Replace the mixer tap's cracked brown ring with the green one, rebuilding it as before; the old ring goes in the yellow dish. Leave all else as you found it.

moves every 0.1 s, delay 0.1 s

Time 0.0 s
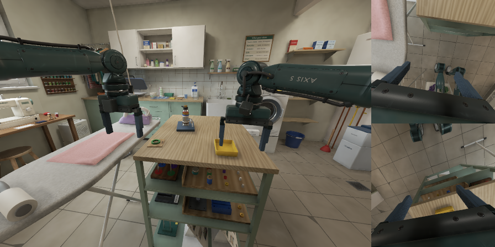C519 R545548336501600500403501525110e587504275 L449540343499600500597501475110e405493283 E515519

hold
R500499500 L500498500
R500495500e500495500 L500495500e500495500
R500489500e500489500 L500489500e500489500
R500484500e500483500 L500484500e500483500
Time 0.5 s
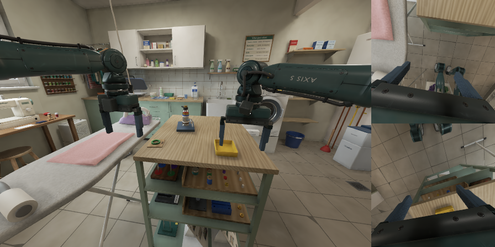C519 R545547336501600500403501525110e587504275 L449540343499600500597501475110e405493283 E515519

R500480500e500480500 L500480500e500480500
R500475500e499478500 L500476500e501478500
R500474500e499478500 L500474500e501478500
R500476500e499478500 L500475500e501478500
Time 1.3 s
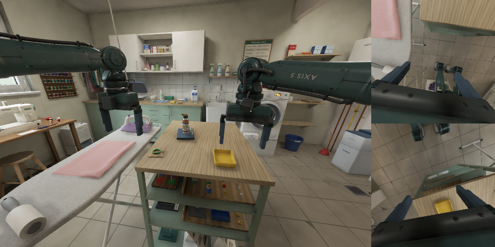C519 R545546336501600500403501525110e586504275 L449539343499600500597501475110e405493283 E515519

R500480500e500479500 L500479500e500480500
R500481500e500480500 L500481500e499480500
R500480500e500480500 L500481500e500480500
R500480500e500480500 L500480500e500480500
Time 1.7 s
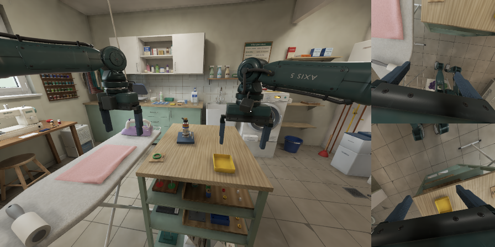C519 R545546336501600500403501525110e586504275 L449539343499600500597501475110e405493283 E515519

R500480500e500480500 L500479500e500480500
R500481500e500480500 L500480500e500480500
R500480500e500480500 L500481500e500480500
R500480500e500480500 L500481500e500480500
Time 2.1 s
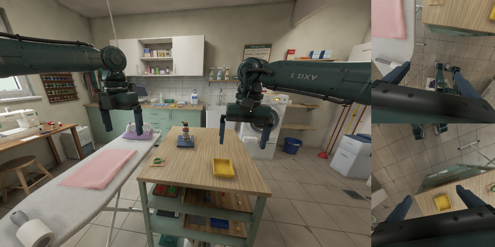C519 R545546336501600500403501525110e586504275 L449539343499600500597501475110e405493283 E515519

R500479500e500480500 L500479500e500480500
R500481500e500480500 L500480500e499480500
R500480500e500480500 L500480500e500479500
R500480500e500480500 L500480500e500479500
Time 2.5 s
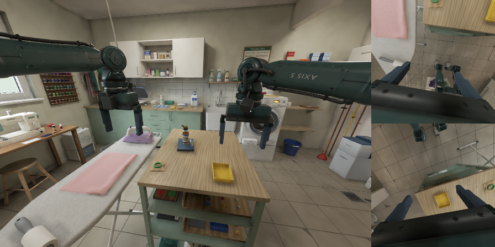C519 R545546336501600500403501525110e586504275 L449539343499600500597501475110e405493283 E515519

R500481500e500480500 L500481500e499480500
R500484500e501481500 L500484500e498481501
R500490500e502486501 L500490500e498485501
R500496500
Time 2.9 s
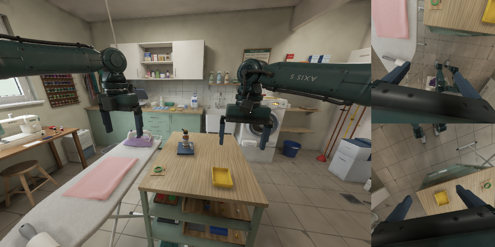C519 R545547336501600500403501525110e587504275 L449540343499600500597501475110e405493283 E515519

R500499500 L500499500
hold
hold
hold
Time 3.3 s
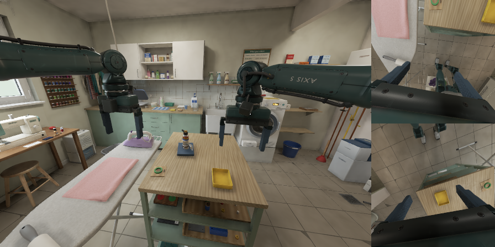C519 R545548336500600500403501525110e587504275 L449540343499600500597501475110e405493283 E515519

hold
B501500503
B504499510
B509498519
B513497527
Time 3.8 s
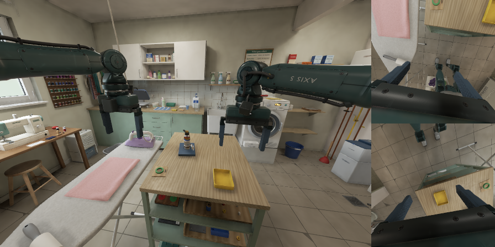C519 R545547336501600500403501525110e587504276 L449540343499600500597501475110e405493283 E515519

B516497535
B519496543
B523496550
B526496556
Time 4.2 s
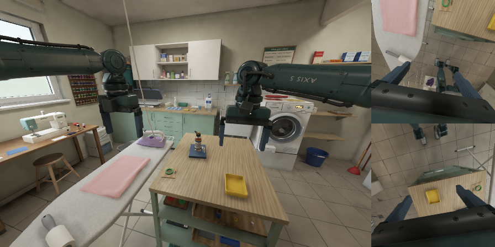C519 R545547336501600500403501525110e587504276 L449540343499600500597501475110e405493283 E515519

B529495562
B531495568
B533495573
B535495577
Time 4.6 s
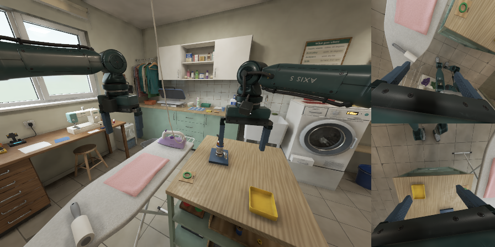C519 R545547336501600500403501525110e587504276 L449540343499600500597501475110e405493283 E515519

B536494580
B537494583
B538494584
B539494584
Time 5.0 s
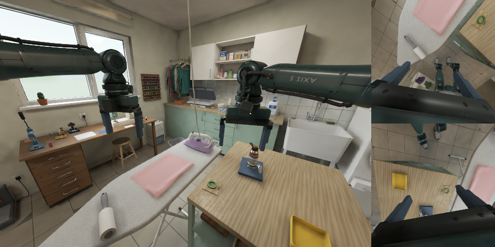C519 R545547336501600500403501525110e587504276 L449540343499600500597501475110e405493283 E515519

B539494584
B538495582
B536495580
B535495578
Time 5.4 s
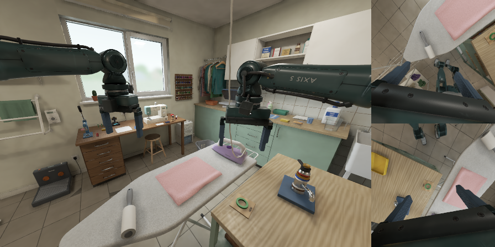C519 R545548336501600499403501525110e587504275 L449540343499600500597501475110e405493283 E515519

B534494574
B532494570
B529495564
B526496558
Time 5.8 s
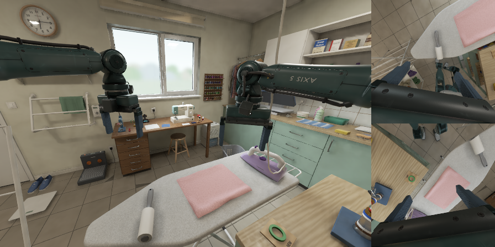C519 R545548336501600499403501525110e587504275 L449540343499600500597501475110e405493283 E515519

B523496551
B520496545
B517497537
B513497529
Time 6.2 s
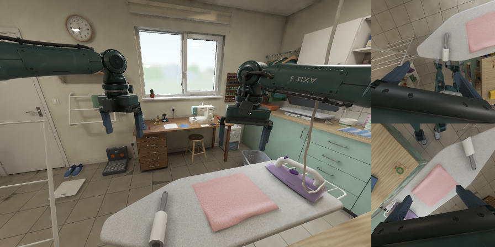C519 R545548336501600500403501525110e587504275 L449540343499600500597501475110e405493283 E515519

B509498520
B505499512
hold
hold
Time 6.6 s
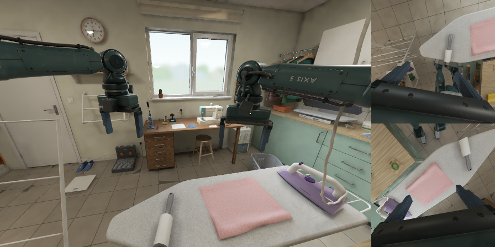C519 R545547336501600500403501525110e587504275 L449540343499600500597501475110e405493283 E515519

hold
hold
hold
E497501
E481504
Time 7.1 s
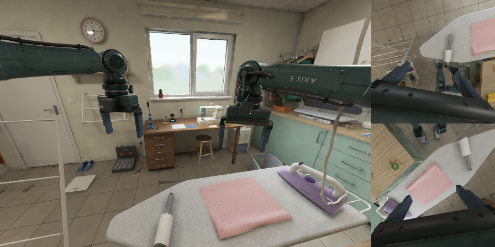C519 R544547336501600500403501525110e587504276 L449540343499600500597501475110e405493283 E515519

E453509
E419515
E388521
E365526
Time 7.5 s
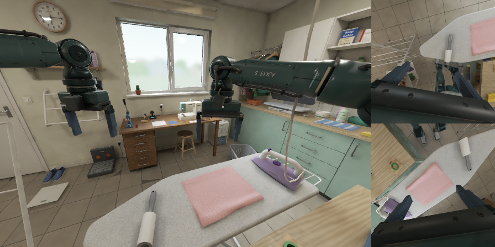C522 R512546344501600500400501498110e570503297 L418539324499600500600501503110e393492254 E499522

E350529
E347530
E355528
E373524
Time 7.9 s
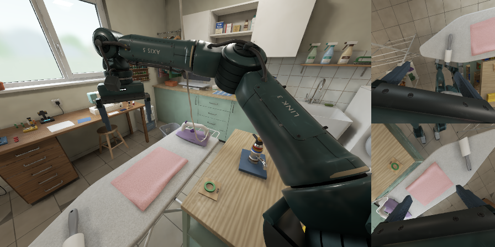C529 R440543328501600500421501439110e514500324 L376536256500600499579501562110e397489185 E462529

E401519
E436512
hold
hold
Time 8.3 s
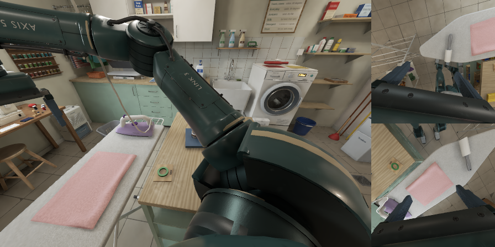C533 R409542301500600500446501416110e480498323 L373534212500600499553501585110e417487152 E443533

hold
hold
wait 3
R500500503500501500500
R499499511499505501500
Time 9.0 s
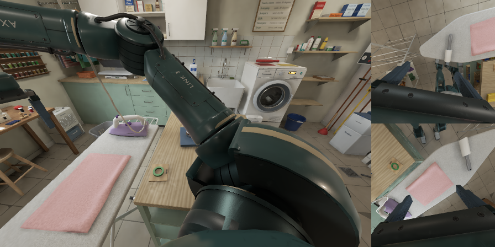C533 R408541300500600500448501415110e478498323 L373534211500600499552501585110e418487151 E442533

R498498526498512503500
R499498544498519504500e511508518
R502499562497526504500e515513523
R507501578496533505500e521515528
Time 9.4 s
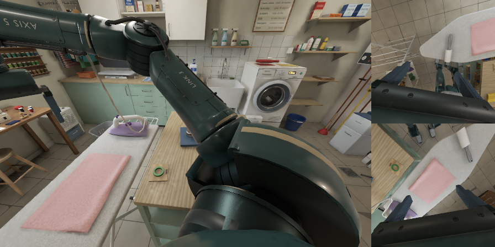C533 R407541314496600498431496428110e483502330 L373534211500600499552501585110e418487151 E442533

R516504591496539505500e527516530
R529510602496545504500e532520532
R544517610495549503500e536524532
R560524612495551501500e541525529
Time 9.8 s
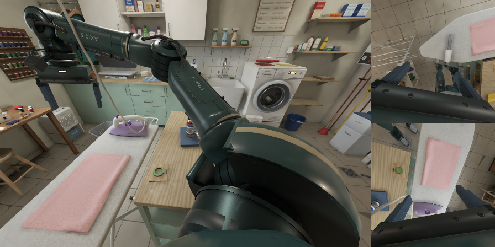C533 R415544354488599497403487480110e496510343 L373534211500600499552501585110e418487151 E442533

R576530609496553500500e544526527
R590535600496553498500e546526522
R601538588496552496500e546525516
R606538572497549495500e545521513
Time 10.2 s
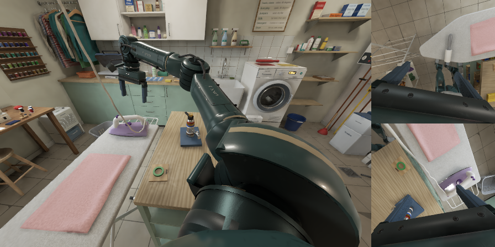C533 R449557399487599499417490555110e514521353 L373534211500600499552501585110e418487151 E442533

R605535556497545494500e542520507
R598531541498540494500e537518505
R586527527498533494500
R569521517499526495500
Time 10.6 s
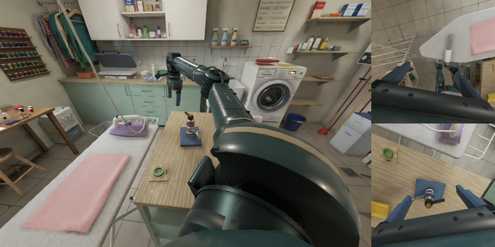C533 R491571421495600501466498594110e530529355 L373534211500600499552501585110e418487151 E442533

R548514510499518496500
R526507504500510498500
R509502501
hold
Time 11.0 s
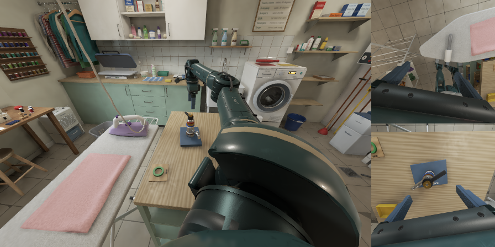C533 R509577425500600500488500599110e535530355 L373534211500600499552501585110e418487151 E442533

hold
hold
hold
R500503500500500500460
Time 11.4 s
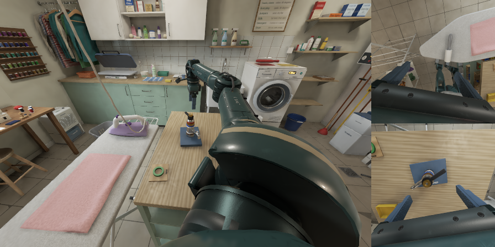C533 R509576425500600500489500599110e536531355 L373534211500600499552501585110e418487151 E442533

R500506500499500500460
R500506500499500499460
R499504500500500500460
R500503500500500500460
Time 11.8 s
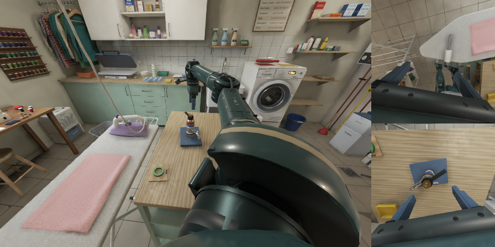C533 R509578425501600499489501599087e535531355 L373534211500600499552501585110e418487151 E442533

R501501500500500500468
hold
hold
hold
